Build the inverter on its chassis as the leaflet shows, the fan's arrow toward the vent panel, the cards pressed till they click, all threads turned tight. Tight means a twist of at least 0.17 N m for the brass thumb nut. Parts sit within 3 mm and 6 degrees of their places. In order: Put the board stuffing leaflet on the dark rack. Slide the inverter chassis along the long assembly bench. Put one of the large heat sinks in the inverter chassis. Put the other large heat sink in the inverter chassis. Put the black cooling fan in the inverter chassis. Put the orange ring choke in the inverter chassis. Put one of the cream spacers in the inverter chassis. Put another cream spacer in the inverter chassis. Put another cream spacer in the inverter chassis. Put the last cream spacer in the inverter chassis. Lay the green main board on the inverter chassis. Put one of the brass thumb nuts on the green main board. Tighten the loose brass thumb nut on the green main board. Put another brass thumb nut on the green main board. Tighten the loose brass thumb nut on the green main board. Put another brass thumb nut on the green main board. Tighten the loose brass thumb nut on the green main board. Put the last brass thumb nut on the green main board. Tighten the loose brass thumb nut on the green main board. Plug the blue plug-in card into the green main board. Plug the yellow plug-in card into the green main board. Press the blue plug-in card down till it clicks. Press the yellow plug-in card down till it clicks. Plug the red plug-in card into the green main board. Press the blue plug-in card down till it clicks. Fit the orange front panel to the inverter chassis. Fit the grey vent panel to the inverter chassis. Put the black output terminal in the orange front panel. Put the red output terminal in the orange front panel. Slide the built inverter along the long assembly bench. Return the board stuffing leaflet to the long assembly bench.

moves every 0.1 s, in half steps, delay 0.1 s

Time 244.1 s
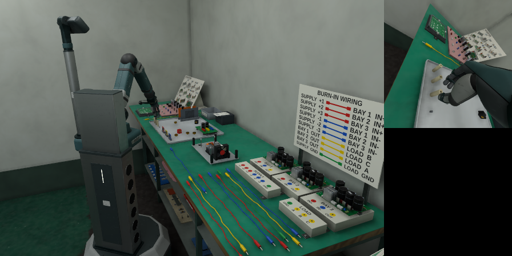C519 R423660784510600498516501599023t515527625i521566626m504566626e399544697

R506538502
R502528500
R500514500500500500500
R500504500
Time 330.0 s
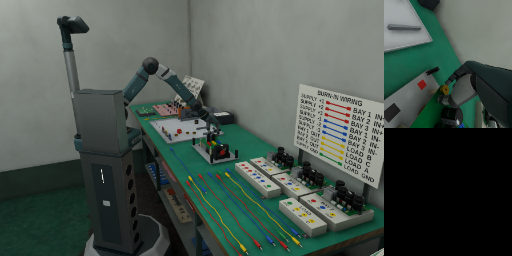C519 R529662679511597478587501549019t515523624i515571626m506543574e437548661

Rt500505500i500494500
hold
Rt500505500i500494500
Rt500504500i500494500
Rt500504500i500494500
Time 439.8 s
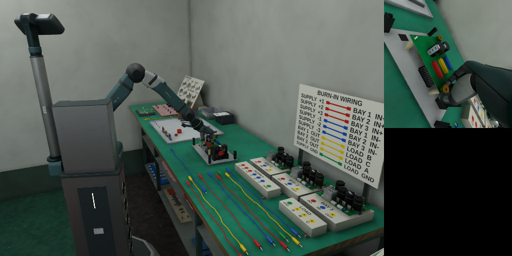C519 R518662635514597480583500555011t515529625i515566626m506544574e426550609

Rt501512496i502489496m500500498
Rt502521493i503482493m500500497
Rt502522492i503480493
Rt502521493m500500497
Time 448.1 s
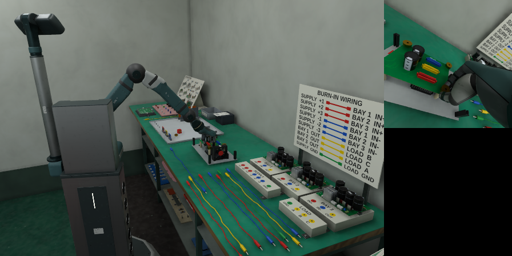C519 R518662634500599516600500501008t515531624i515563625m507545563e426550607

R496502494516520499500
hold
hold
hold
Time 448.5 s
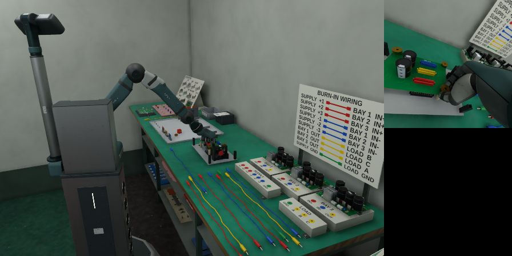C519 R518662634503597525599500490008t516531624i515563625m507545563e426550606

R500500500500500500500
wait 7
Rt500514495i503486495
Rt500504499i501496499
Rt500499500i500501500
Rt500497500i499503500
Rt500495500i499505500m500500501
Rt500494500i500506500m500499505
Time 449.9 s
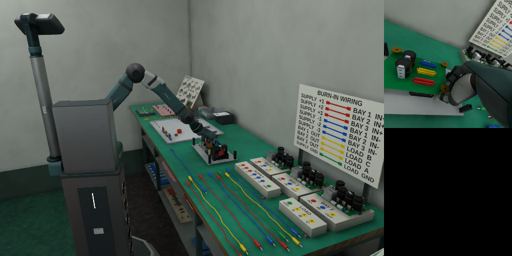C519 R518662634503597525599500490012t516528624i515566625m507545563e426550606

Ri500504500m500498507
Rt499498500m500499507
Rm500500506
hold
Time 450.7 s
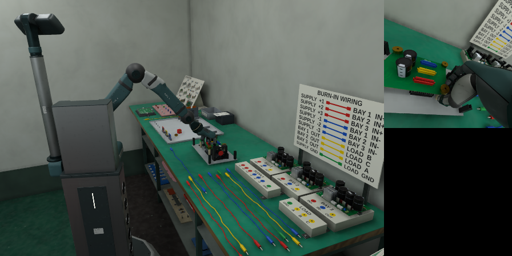C519 R518661634501598519600499498018t515523624i515570625m507543573e426550607

R499498508466452496500
R499498508466452494500
R497500508467452490500
R495500508469452486500
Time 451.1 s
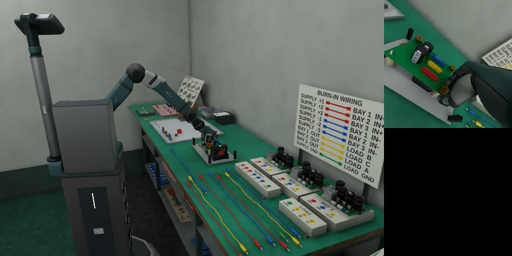C519 R518661634502600494594500533018t515523624i515570625m507543573e426550608

R495500508471458486500
R498502504483474491500
R498506502
hold
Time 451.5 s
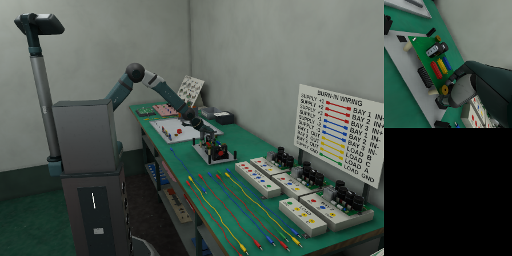C519 R518661635514597480583500555018t515523624i515570625m507543573e426550609

R500502500500500500500
hold
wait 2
Rt500504500i500496500
hold
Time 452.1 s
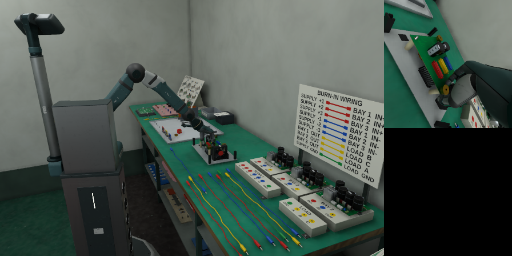C519 R518662635514597480583500555018t515523624i515570625m507543573e426550609

Rt500504500i500496500
Rt500504500i500496500
Ri500496500
Rt500503500i500496500
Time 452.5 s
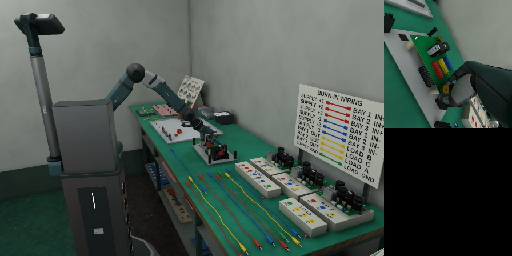C519 R518662635514597480583500555011t515528624i515566625m507543573e426550609

Ri500497499
Rt501510497i502489497m500501498
Rt502518494i503482493m500500497
Rt502521493i503479493m500500497
Ri503479492m500500497
Ri503480493m500500497
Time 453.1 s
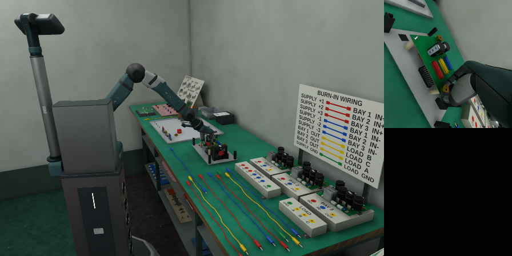C519 R518662635514597480583500555007t515531624i515563625m507543570e426550609

Rm500500497
Rt502521493m500500497
hold
R500500498504506502500m500500497
R502498498510516507500
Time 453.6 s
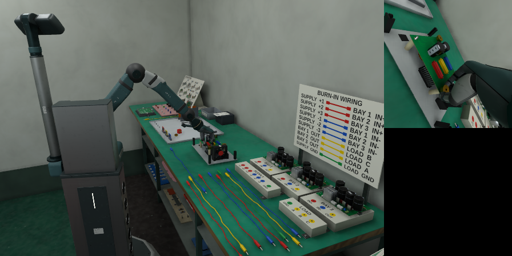C519 R518662635513597480584500554007t515531624i515563625m507544566e426550609

R502498496515522509500
R502498496518526507500m500501498
R502498496518528507500
R502498494518528507500
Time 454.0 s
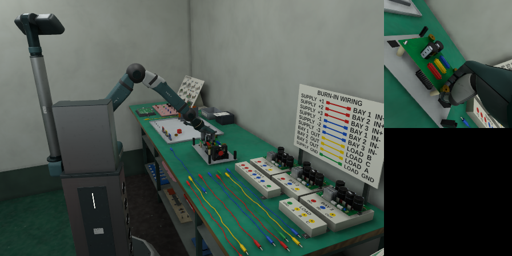C519 R518662635506599489591499540008t515531624i515563625m507544564e426550609

R502500494518528507500
R500500494518528505500
R500500494520528503500
R500500494520528503500
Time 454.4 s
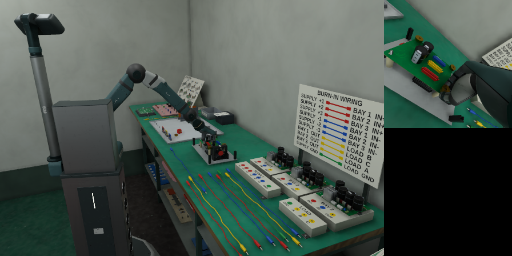C519 R518662634500600502598500521008t515531624i515563625m507545563e427550608

R498500494520528503500
R498500494518526501500
R498500494518526501500
R498500494520526499500
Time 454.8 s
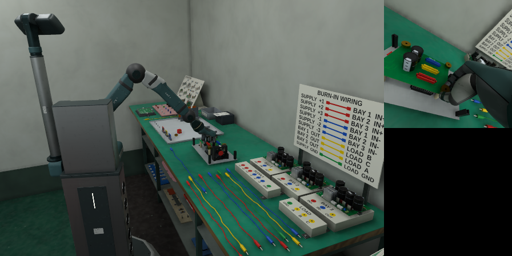C519 R518662634500598518600500499008t515531624i515563625m507545563e426550607

R498500494516520499500
R498500496
hold
R498500498
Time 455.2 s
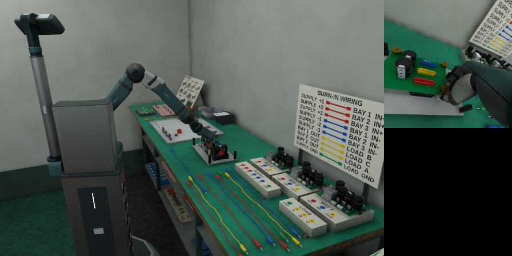C519 R518662634503597525599500490008t515531624i515563625m507545563e426550606

hold
R500500500500500500500
hold
hold
hold
R500500500500500500500
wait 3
Rt501514495i502485495
Rt500504499i500496499
Rt500499500i500501500
Rt500497500i500504500
Rt500495500i500505500m500500501
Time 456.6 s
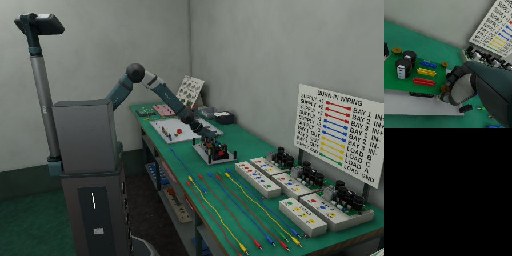C519 R518662634503597525599500490011t515529624i515565625m507545563e426550606

Rt500494500i500506500m500499505
Ri500504500m500498507
Rt500498500m499499507
Rm499500506
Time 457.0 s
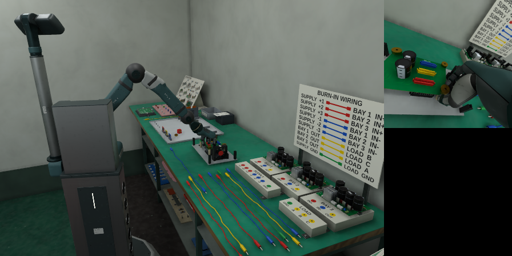C519 R518662634503597525599500490018t515523624i515570625m507543569e426550606

hold
hold
R500498500498496500500m500501502
R500496502486482501500
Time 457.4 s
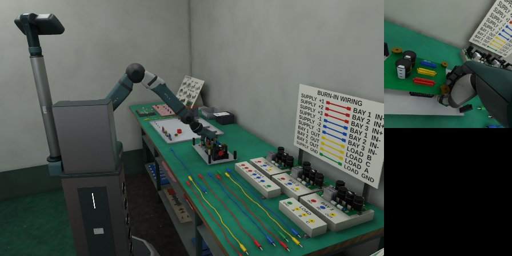C519 R518662634503597525600500491019t515523624i515571625m506543573e426550606

R500494504472464500500m500500501
R500496506466454498500
R500498506466452496500
R499498508466452492500
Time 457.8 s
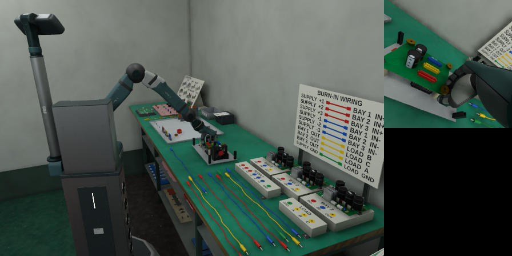C519 R518661634500600506599499516019t515523624i515571625m506543574e426550607

R497498508469452490500
R495500508469454488500
R496502506473458486500
R498504504483474489500
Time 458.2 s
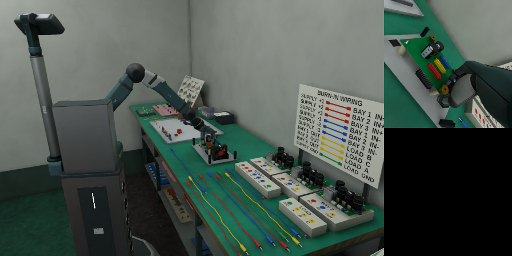C519 R518661635509598484587500548019t515523624i515571625m506543574e426550609

R498506502
R500504500498498500500
hold
hold
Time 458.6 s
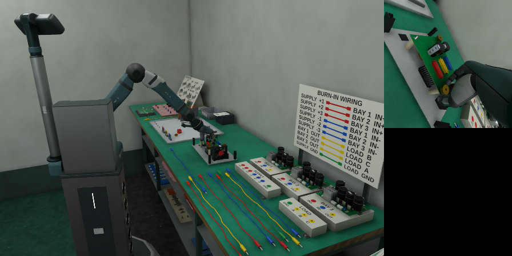C519 R518662635514597479583500556019t515523624i515571625m506543574e426550609

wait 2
Rt500504500i500496500
hold
Rt500504500i500496500
Rt500504500i500496500
Ri500496500
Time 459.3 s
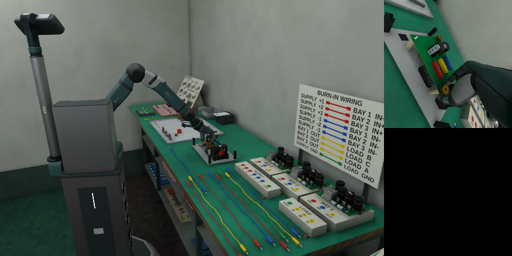C519 R518662635514597479583500555013t515527624i515568625m506543574e426550609

Rt500503500i500496500
Rt500499500i500498500
Rt500508498i501492498m500500499
Rt501517495i502483495m500500497
Rt502524491i503477491
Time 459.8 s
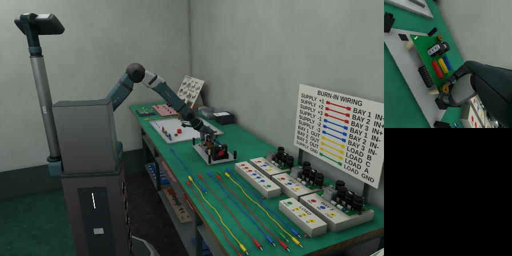C519 R518662635514597479583500555009t515530624i516564625m506543573e426550609

Ri504478491m500500497
Rt503524492i504477491m500500497
Rm500500497
Rm500500497
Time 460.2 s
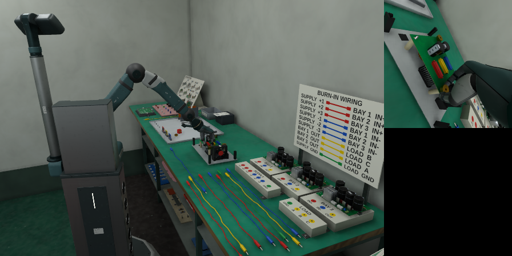C519 R518662635514597479583500555007t515531624i515563625m506543569e426550609

Rm500500497
R500500500504506502500
R500498498512516507500m500500497
R502498496515524509500
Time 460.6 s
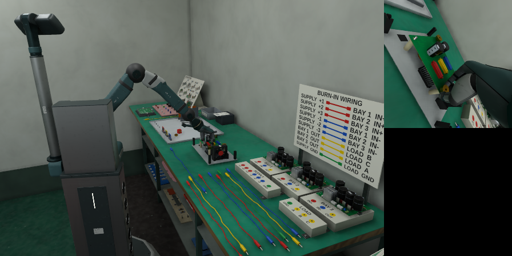C519 R518662635511598482586500551007t515531624i515563625m506543566e426550609

R502498496517526509500
R502498496518526507500m500501498
R502500496518528507500
R500500496520528507500
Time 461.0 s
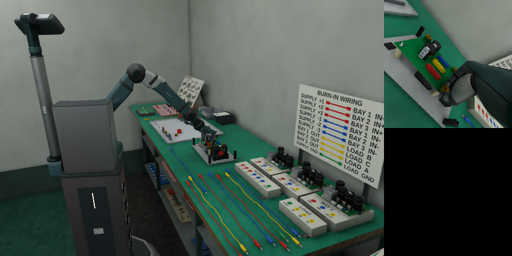C519 R518662634503600494594500533008t515531624i515563625m506544563e427550608

R500500494520528505500
R500500494518528503500
R500500494518528503500
R498500494520528503500
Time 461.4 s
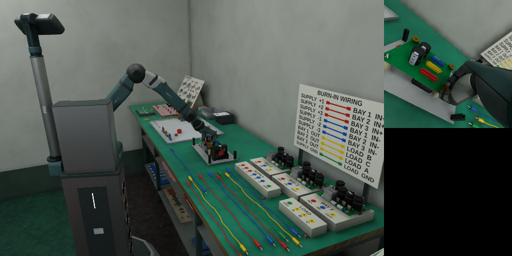C519 R518662634500600506599500516008t515531624i515563625m506544563e427550608

R498500494520526501500
R498500494520526501500
R498500494520526499500
R498500496514518499500
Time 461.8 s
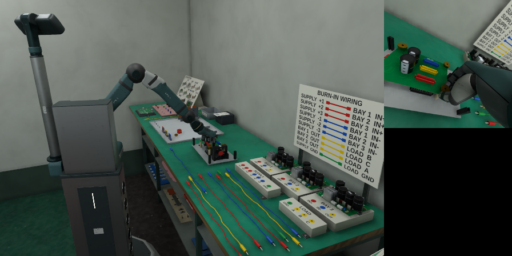C519 R518662634501598520600500496008t516531624i515563625m506544563e426550607

R498500498506508498500
R498500498502502500500
hold
hold
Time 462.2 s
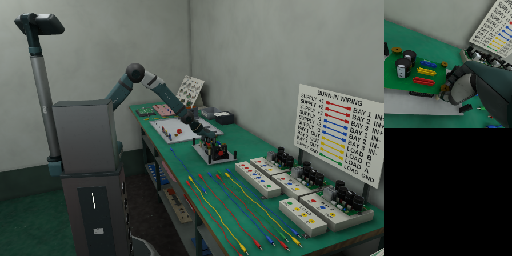C519 R518662634503597525599500490008t516531624i515563625m506544563e426550606

Rt500512496i502488496
Rt499500500i500500501
Rt500498500i500502500
Rt500496500i500504500
Rt500493500i500506499m500500502
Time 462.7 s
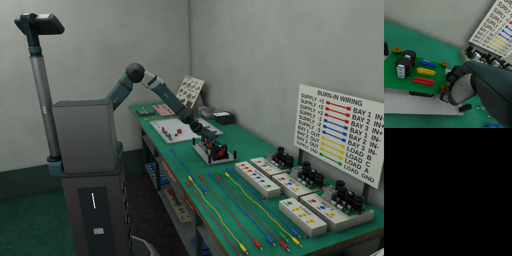C519 R518662634503597525599500490011t516529624i515566626m506544563e426549606

Rt499494500i500506500m500497504
Ri500503500m500500506
Rm500500506
Ri500499500m500500506
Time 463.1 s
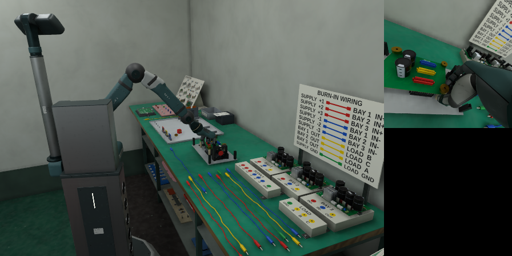C519 R518662633503597525599500490019t516523624i515571625m506543568e426550606

Rm500500505
Rm500500502
Rm500501502
hold
R500498500496496500500
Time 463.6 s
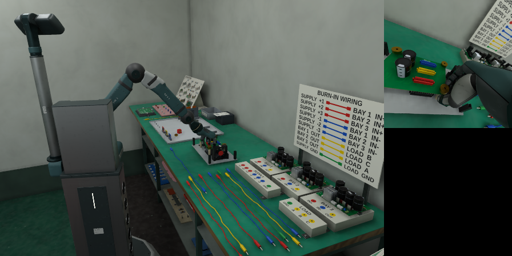C519 R518662634503597525600500490019t516523624i515571625m506543573e426550606

R502496502490488501500
R502496504484480501500
R502498504482478499500
R500500504482476499500
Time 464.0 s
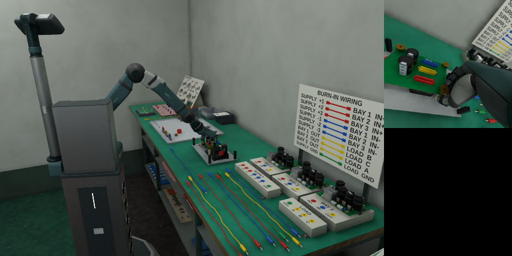C519 R518661634500599517600500500019t516523624i515571625m506544574e426550607

R500498504484476499500
R500498506484476499500
R500500506484476497500
R502500504486482497500
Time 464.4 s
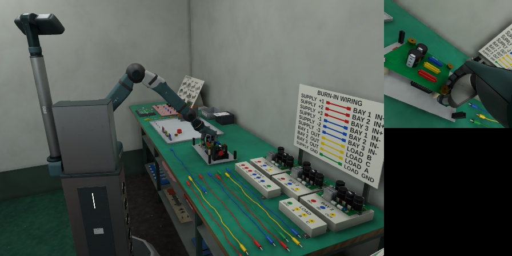C519 R518661634499600506599500515019t516523624i515571625m506544574e426550607

R508500505494490500500
R511502513498496500500
R512502527500496500500
R520500531500496500500
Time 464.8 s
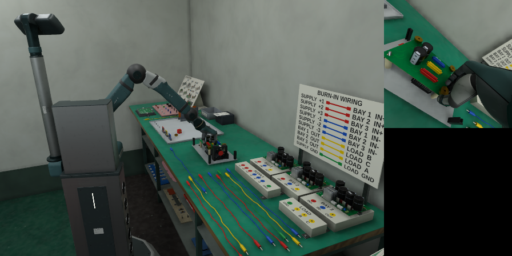C519 R519661635500600500597500525019t515523624i515571625m506544574e427551608

R532498524t500502500
R540500505
R539500487500504498500t498504500
R524500470500506498500t496505499
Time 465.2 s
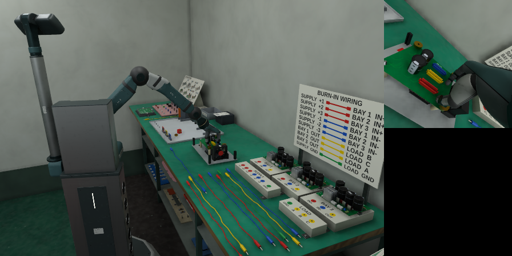C519 R525661640500600500596500526022t518520625i515571625m506544574e431555610

R505500460500508500500t493503499
R482500463500506500500t493500500
R466502474t494496501
R458502493t497494501
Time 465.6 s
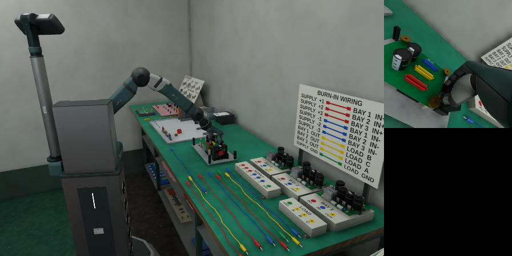C519 R526661632500600500598500521013t514529623i515571625m506544574e430553607

R461500513500496500500t499494501
R474502530500494500500t502493501
R496500538500492500500t504496501
R516500535t504499500
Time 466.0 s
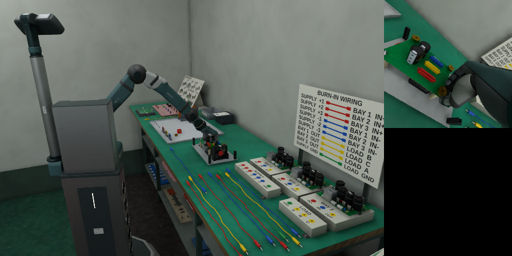C519 R520661635501600500597499524020t510522624i515571625m506544574e428551608

R532500524t504502500
R540500507t503504499
R539500487500504500500t500507499
R526498470500506500500t497508499
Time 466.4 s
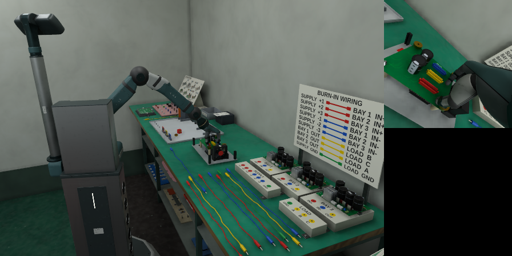C519 R526661640500600500597500526024t520518625i515571625m506544574e432555610

R507500458500506500500t493507499
R487500461500504498500t490506499
R468500468t484503500
R457502485t483495501
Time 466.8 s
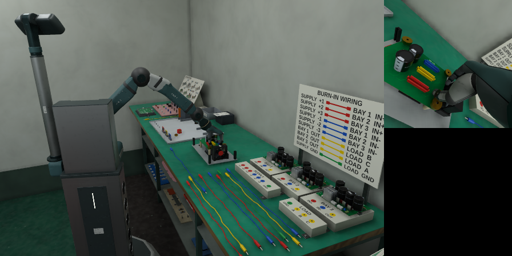C519 R527661633501600501598499521008t528534621i515571625m506544574e430553607

R455506511498494502500t481487503
R460508523492482499500t485481504
R467508516478466497500t490474505
R472508506470456492500t496469507
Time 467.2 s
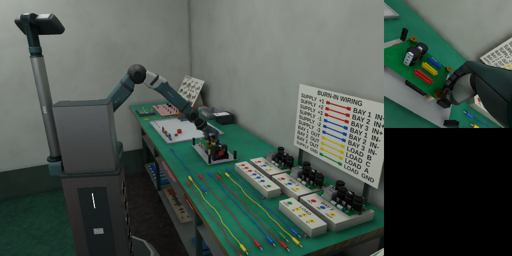C519 R521660634502600499597498526000t509544618i515571625m506544574e427551608

R482512505469454488500t500470505
R496504506477464488500t507494502
R498504502488482493500t509506500
Rt508510500
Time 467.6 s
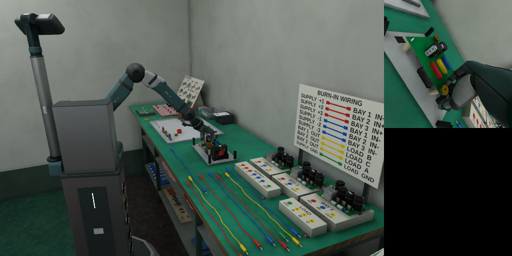C519 R518661635514597480584499555028t509514625i515571625m506544574e426550609

hold
R500500500
hold
hold
